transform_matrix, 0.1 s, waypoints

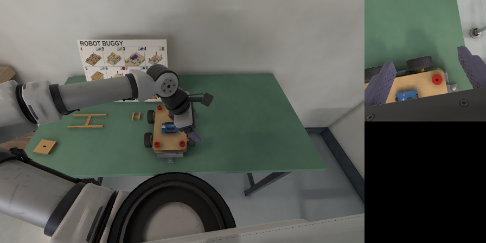R 533 -94 187, -4 -43 -90, -100 10 0, 85. Base. Head -7 54. Camera 242 -9 635, 58 -7 -81, -13 -99 0
matrix: -0.090 -0.995 -0.039 0.533 -0.898 0.098 -0.428 -0.094 0.430 -0.003 -0.903 0.187; gripper: 0.085
base: 0.000 0.000 0.000
head: -0.128 0.948

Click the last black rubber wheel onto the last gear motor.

done
